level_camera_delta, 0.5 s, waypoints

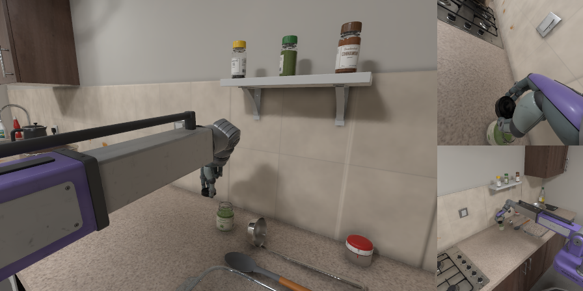R -31 296 664, 1 100 0, -32 0 95, 43, tips 15 16 122, 24 74 123, 7 74 123, -8 28 65, -16 31 56. Camera 436, 0 22 98, 100 -1 0

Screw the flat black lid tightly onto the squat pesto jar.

R557471501500468501485t502522495i498488498m500488497r500500498l501500501
